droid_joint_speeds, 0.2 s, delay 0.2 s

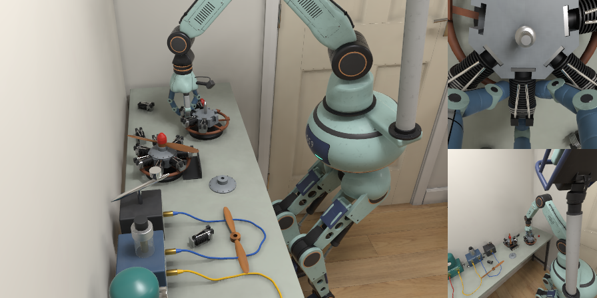R joints 24 28 103 6 40 -52, 429 -200 859, 0 0 -100, 92 40 0, 26, tips 0 -21 146, 19 11 146, -17 10 146. Torso joints 230. Base. Camera 762 1075 1618, -28 -77 -57, -94 35 0

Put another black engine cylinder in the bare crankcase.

[0.00, 0.00, -0.01, 0.00, 0.00, 0.00, 0.78, 0.000, -0.028, 0.005, 0.025, 0.021, 0.005, -0.018, 0.016, 0.000, 0.000, 0.000, 0.000, 0.00]
